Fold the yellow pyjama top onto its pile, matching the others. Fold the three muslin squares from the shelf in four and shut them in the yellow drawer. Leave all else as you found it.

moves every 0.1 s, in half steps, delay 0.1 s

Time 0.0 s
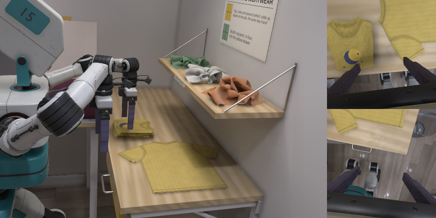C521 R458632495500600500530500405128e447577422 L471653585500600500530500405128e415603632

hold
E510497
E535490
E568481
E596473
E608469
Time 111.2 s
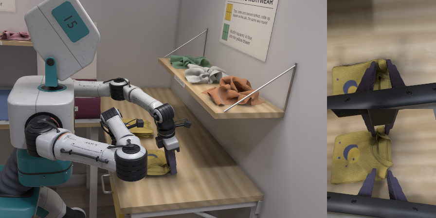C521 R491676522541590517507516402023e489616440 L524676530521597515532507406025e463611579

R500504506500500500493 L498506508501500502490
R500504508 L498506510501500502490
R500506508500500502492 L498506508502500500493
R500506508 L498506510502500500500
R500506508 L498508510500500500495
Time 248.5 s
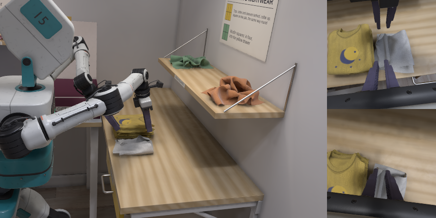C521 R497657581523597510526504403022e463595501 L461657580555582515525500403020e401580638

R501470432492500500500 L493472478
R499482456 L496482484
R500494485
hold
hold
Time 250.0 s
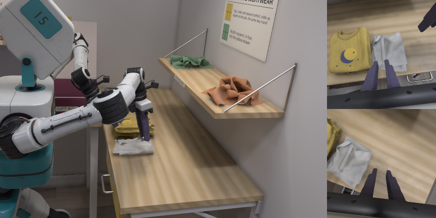C521 R493650542521598505553493415027e469588463 L460652576555582515525500403020e402577636

R462502470494472499500
R458504471492466498500
R454508470490462498500
R448510470490462498500
R445512473490464498500
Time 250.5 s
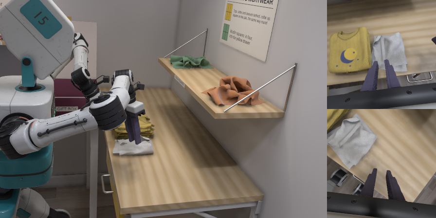C521 R482651533522597505576487436027e469588454 L460652576555582515526500403020e402577636

R445514473490464498500e493494478
R448516476492462498500
R452518479492462498500
R456518485493466496500
R461520490493470496500
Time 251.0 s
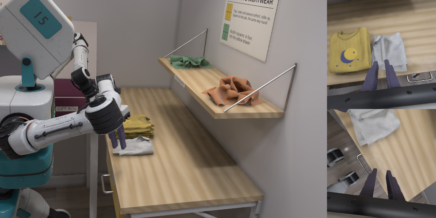C521 R468655527524597506592480467027e468588449 L460652576555582515526500403020e402577636

R465526493493474496500
R466532497495476497500
R463536499494478499500
R465540499493478496500
R467544502495478497500e505504528
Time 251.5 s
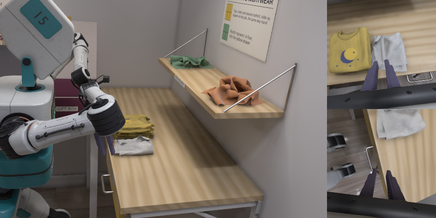C521 R459662525526596507596475489027e469589451 L460652576555582515526500403020e402577636

R468546504495478497500
R472546505495478497500
R476546506495478497500
R481542503495478495500
R485540502495480495500
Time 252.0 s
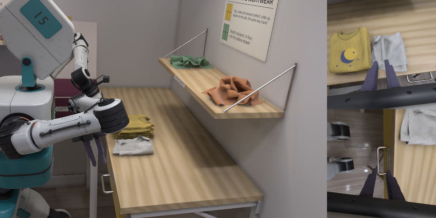C521 R451675526528596507595471511027e471592460 L460652576555582515526500403020e402577636

R491536502497484497500
R498534501498488500500
R502532500
R504530501
R506526501500500500500
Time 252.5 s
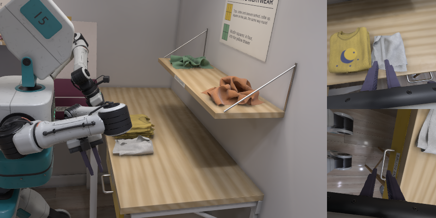C521 R449685527530595508592469524027e473598465 L460652576555582515526500403020e402577636

R508526502
R514526503
R515522504
R510512502
R504504501
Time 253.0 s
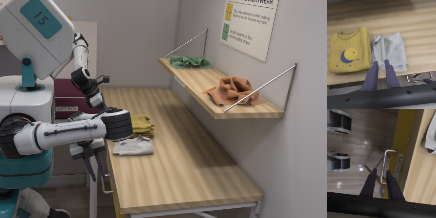C521 R452692528530595508592469524027e474602466 L460652576555582515526500403020e402577636

hold
hold
R506516501
R512534501
R512538503
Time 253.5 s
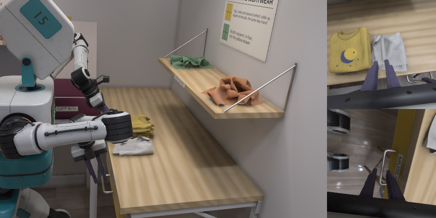C521 R453695528530595508592469524027e475603466 L460652576555582515526500403020e402577636

R510532502
R508528502
R508522502
R506516501
R504510501
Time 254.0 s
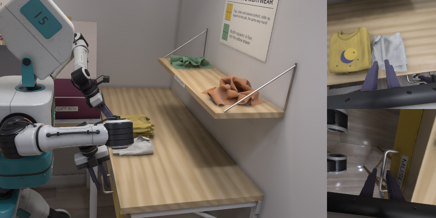C521 R456703528530595508592469524027e476609467 L460652576555582515526500403020e402577636

hold
hold
R500500500500500500493
hold
hold
hold
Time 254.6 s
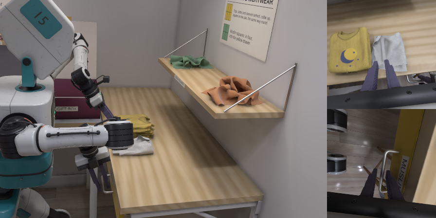C521 R456703528530595508592469524020e476610467 L460652576555582515526500403020e402577636

R500500500500500500494
hold
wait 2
R496500499
R492500498
R488500497
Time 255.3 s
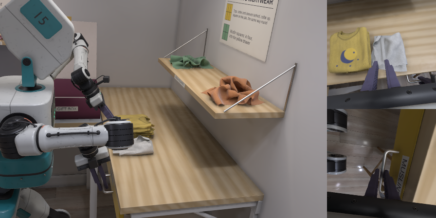C521 R455703528530595508592469524014e476610467 L460652576555582515526500403020e402577636

R488500497
R488500497
R486500497
R486500497
R486500497498500501500
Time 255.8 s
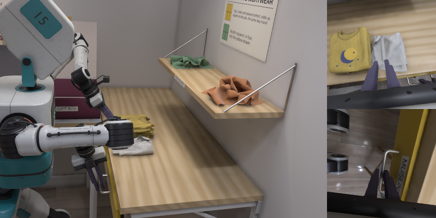C521 R452703527530595508592469524014e476610468 L460652576555582515526500403020e402577636

R488500497497500503500
R488500497499500506500
R486500497500500506500
R486500497499500506500
R486500497
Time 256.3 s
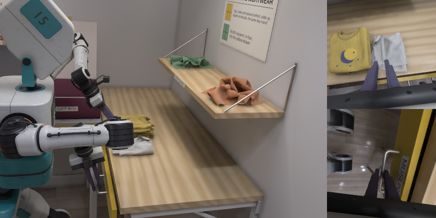C521 R449703527526596507593473525014e476610468 L460652576555582515526500403020e402577636

R488500497499500504500
R486502497
R488502497499500504500
R486502497499500506500
R486500497
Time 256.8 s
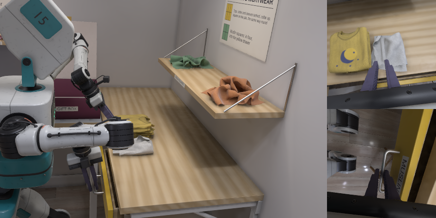C521 R446703526522597506594477525014e476611468 L460652576555582515526500403020e402577636

R486500497499500504500
R486500497499500504500
R488500497499500504500
R486500497499500504500
R486500497499500506500
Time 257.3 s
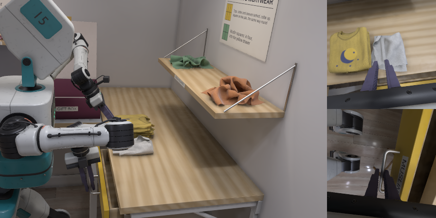C521 R442703525519598505595480526014e476611469 L460652576555582515526500403020e402577636

R486500497
R488500497499500504500
R488500497499500504500
R488500497499500504500
R486500497499500504500
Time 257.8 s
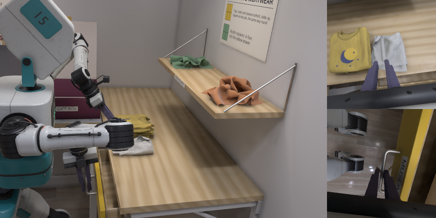C521 R439703524515599504595484526014e476611469 L460652576555582515526500403020e402577636

R486502497499500504500
R488502497499500504500
R488500497499500504500
R486500497499500504500
R486500497499500504500
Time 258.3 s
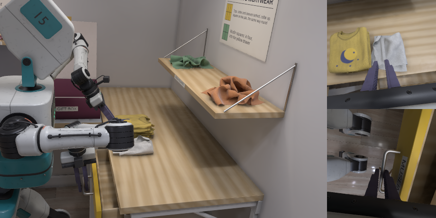C521 R436704523512599503596488526014e476612469 L460652576555582515526500403020e402577636

R486500497499500506500
R486500497
R488500497499500504500
R486500497499500504500
R486500497499500506500
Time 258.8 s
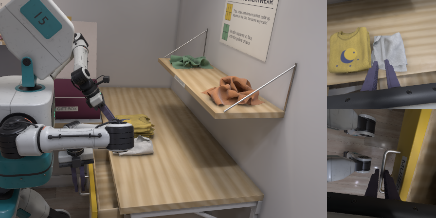C521 R432703522508600502596492526014e476613469 L460652576555582515526500403020e402577636

R486502497499500506500
R488502497499500504500
R488500497499500504500
R486500497499500506500
R486500497499500506500
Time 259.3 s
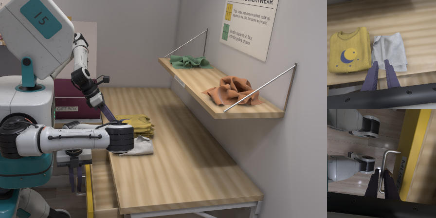C521 R429704521503600500596497526014e476614469 L460652576555582515526500403020e402577636

R486500497499500506500e500498500
R490500498e500498502
Re500498502
hold
hold
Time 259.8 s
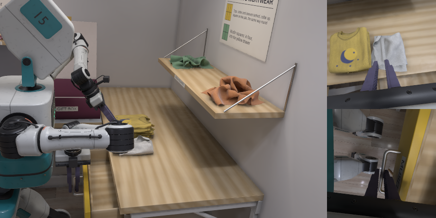C521 R427704521501600500596499527014e476614469 L460652576555582515526500403020e402577636

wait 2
B498500500
B496500500
B494500500
B493500500
B491500500
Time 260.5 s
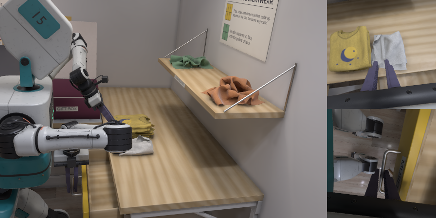C521 R425704520501600500596499527014e474614469 L458652576555582515526500403020e400577635

B490500500
B488500500
B487500500
B486500500
B485500500
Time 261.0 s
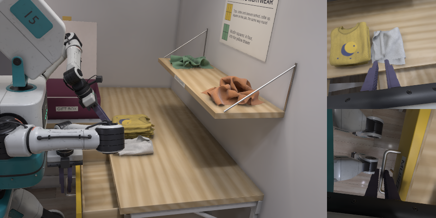C521 R419704519501600500596499527014e469614467 L452652574555582515526500403020e395577634

B484500500
B484500501
B484500501
B484500500
B484500500
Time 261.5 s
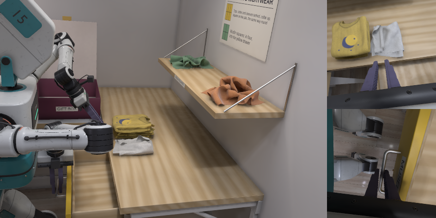C521 R411704516501600500596499527014e461614465 L444652572555582515526500403020e386577632

B485500500
B485500500
B486500500
B487500500
B489500500
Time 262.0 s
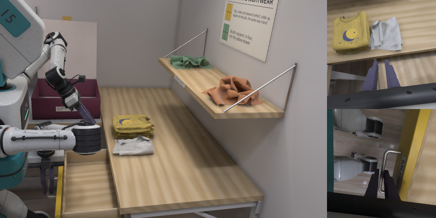C521 R402704514501600500596499527014e451614463 L435652570555582515526500403020e377577629

B490500500
B491500500
B492500500
B494500500
hold
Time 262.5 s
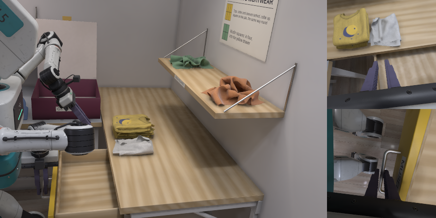C521 R398704513501600500596499527014e447614462 L431652569555582515526500403020e372577628

B499500500
hold
hold
hold
R500500500500500500511
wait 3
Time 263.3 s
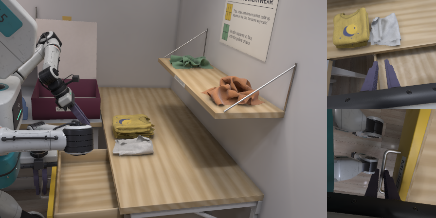C521 R397704513501600500596499527014e447614462 L430652569555582515526500403020e372577628

hold
hold
R500498500
R500488500
R501474498
R501460498
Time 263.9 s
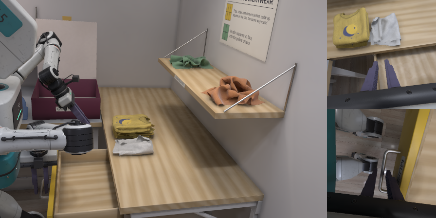C521 R397702513501600500596499527025e447613461 L430652569555582515526500403020e372577628

R501452496
R501450496499502502500
R503454495499506504503
R505458495498508506500
R507458496498508506504
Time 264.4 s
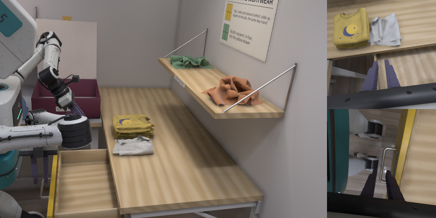C521 R398688512499600499597502523025e446605455 L430652569555582515526500403020e372577628

R509458496498506506500
R514460495498508506500
R517462496499514504500
R524460496498518501504e491476473
R535460499499524498500e489472470
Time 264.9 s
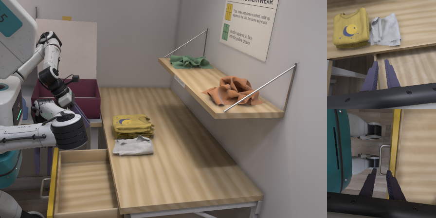C521 R403677510495600499599506512033e444600447 L430652569555582515526500403020e372577628

R549460500501530496500e486476467
R565460503502532494500
R577460506500532494504
R584462509500530494500
R589464515500530492503
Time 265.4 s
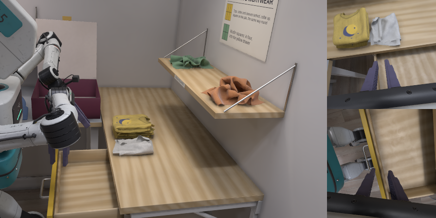C521 R421666512499600500599501483037e441595439 L430652569555582515526500403020e372577628

R589470517502532492500e496488501
R588476521502532492500e498488508 L502500501501500498507
R588478529504534491500e500488516 L506502500501500496500
R589482538507536487500e502492523 L512506501502500494513
R594482545507536487500e504492532 L520508501502500494500
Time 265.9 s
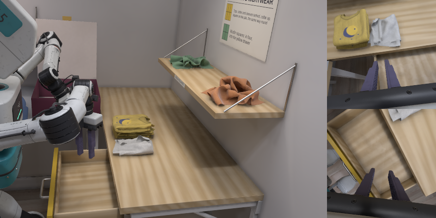C521 R445659519507600503588495453040e441593442 L432653569557580516526500403020e373577627

R597484550507536487504e504490542 L526510503502500494519
R598486554509536488500 L532510502502500492500
R595488558509536488505 L537512501500500492525
R590492559509536488500 L537512499500500492500
R584494559507536487500 L537512499502500492500
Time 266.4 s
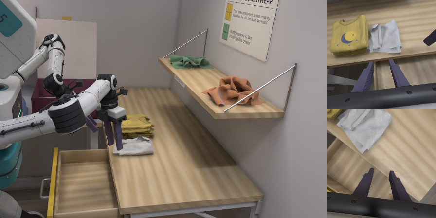C521 R468655532517598506569492428045e442592453 L440655569562577517526500403045e377579626

R574498556509530488500 L538512497504502493500
R568502555511526490500 L539510494503502495500
R567506559512522493500 L541508486503500495500
R564508564512520493500 L544510480503500495500
R560510563512520493500 L550510476503500495500
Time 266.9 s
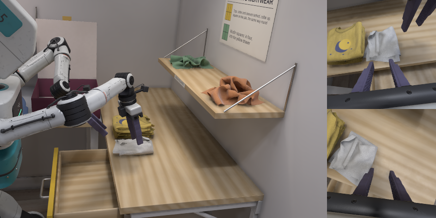C521 R490655549526596509545496411045e441596475 L452659566566572519526502403045e387582620

R554510562512520493500 L551510472
R546514553512520495500 L549510471503500495500e535504460
R536514544512518495500 L546510473503502495500e531504459
R522516528510516494500 L544510474503502495500
R510516517508512494500 L539512477503500495500
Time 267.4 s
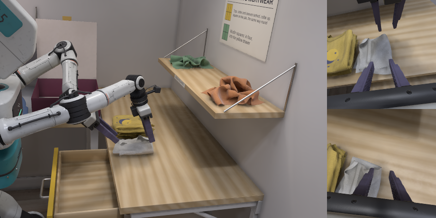C521 R501659562531594513528504404045e437603491 L465662559569569521526504403045e396584609

R504518507 L531514483
R501520502 L526514488501500496500
R500522500 L520516493
R500526500500500500500 L516520494
R500528500 L514522495
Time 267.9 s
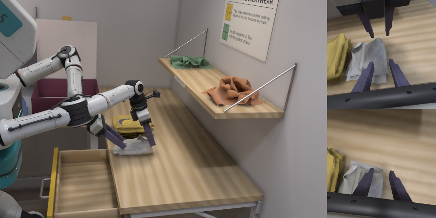C521 R501664562533593514526505404045e438605490 L472666556571567523526505404045e401588604

R499530502 L511526497
R500530500 L509526496
R500530500 L505526497
R500518500 L502516499
hold
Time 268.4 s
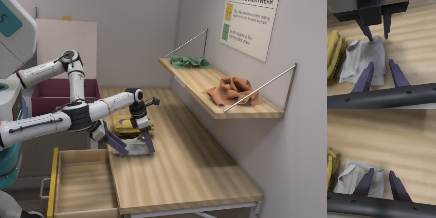C521 R501672563533593514526505403045e439609490 L474672555571567522526505404045e404592603

hold
hold
R500502500
R496506499 L500506500
R494512498 L500512500
R496518499 L500516500
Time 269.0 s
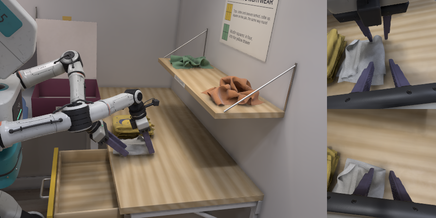C521 R500673563533593514526505403045e439609489 L474674555571567522526505404045e404593602

R500518500 L502516501
R500508500 L500510500
L500502500
R498502499
R500506500
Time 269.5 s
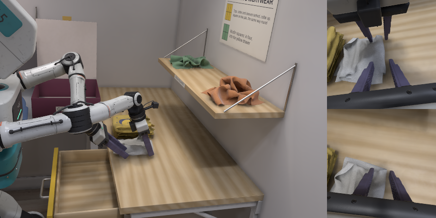C521 R500675562533593514526505403045e440610489 L475676555571567522526505404045e405594602

R500506500 L498504499
R500504500
R500502500
L500504500
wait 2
R499502502500500500491 L499504502500500500492
R498502506 L498504506
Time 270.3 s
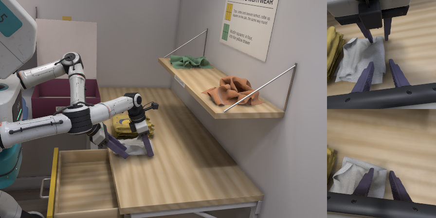C521 R500676562533593514526505403045e440610488 L474676555571567523526505404045e405594602

R498500508500500500482 L497504510499500502483
R497500510 L497504512
R499500510500500500490 L496504514499500502474
R499504510 L497504510
R497506510500500500491 L497506512500500500491
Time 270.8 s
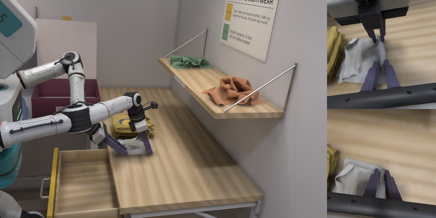C521 R500676565533593514526505403017e438611491 L474676558571567522526505403019e404593604

R497506510 L497506512
R500508508500500500495 L497506512499500502494
R499506510 L496506514499500502494
R497506512 L497506512
L498506508
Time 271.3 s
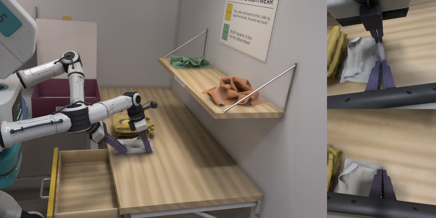C521 R499677567533593514526505403003e437612494 L473675560572566522525505403007e403593607

R499508502
hold
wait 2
R501498498 L501498498
R501490496 L501488496
R502478494 L502478494501498502500
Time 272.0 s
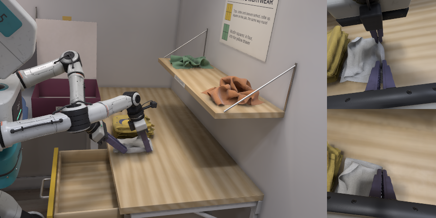C521 R499676567533593514526505404003e437611494 L473675560571567522525505403006e402593607

R500468492 L500468494501498502490
R500464492 L500464494
R499460496499500502500 L499460496
R495450495499500504500 L495454495499500502500
R491442494497500503500 L491442494498500506500
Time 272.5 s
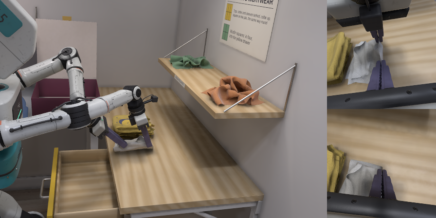C521 R499667566532594514526506404003e437606493 L473666559570568523526506404002e400587606

R486432492497500505500 L487432493498500506500
R482426491498500506500 L484428492498500506500
R480430491498500506500 L478434490498500506500
R478440490498500506500 L476442490498500506500
R471454492497500510500 L471454492498500508500
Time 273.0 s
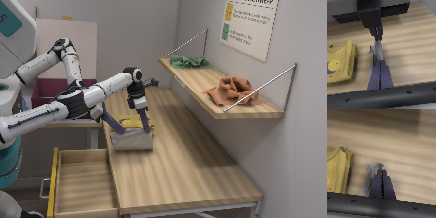C521 R494648563528595512526505403003e433597494 L468648556566572522526505403002e393578608

R465462491497500512500 L467462493499498512500
R458468493499498512500 L459468491499498512500
R453470492499498512500 L453472492499498512500
R448472493497500512500 L448476495499500512500e479478503
R446478494497500512500 L446480494499500512500
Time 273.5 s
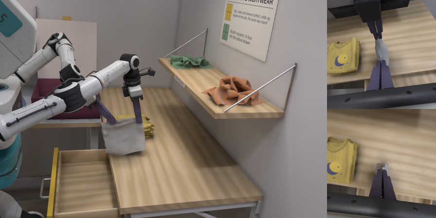C521 R483638561518598511526506404003e432592492 L458638554559578521526507404002e388572608

R446484494499500512500 L446486494499498512500
R448492493499500512500 L448492495498498514500
R450498495499500510500 L449498497498498514500
R453504496499500510500 L451504498498500514500
R455508497499500510500 L453508496498500514500
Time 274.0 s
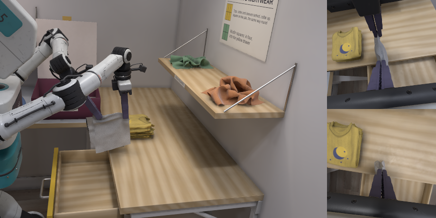C521 R469635560508599510525507404003e434589487 L443635553550584520526508404002e385570610

R455514499499498510500 L453512498498498514500
R453518498499498510500 L451518500498498514500e493496502
R455522499499500510500 L451524498498498514500
R456526501499500510500 L452528500498498514500
R456532503499500510500 L452532502498498514500
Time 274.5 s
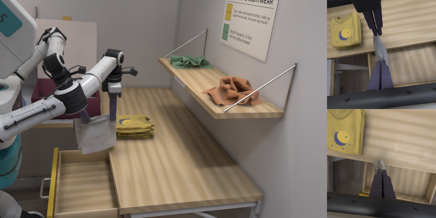C521 R456640559499600509526509404003e437591483 L430640552540590520526510404002e383570611

R456538503499500510500 L450538502498500514500
R460538504500500508500 L454540501498500514500
R477524502 L471526501
R496508501501500502500
hold
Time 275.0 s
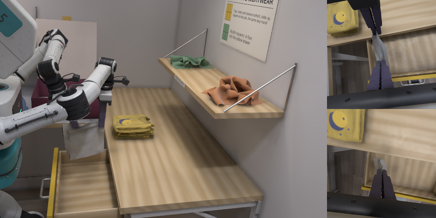C521 R446648559492599508526510404003e439595481 L421647553532593519526511404002e384572612

hold
R504500501
hold
hold
hold
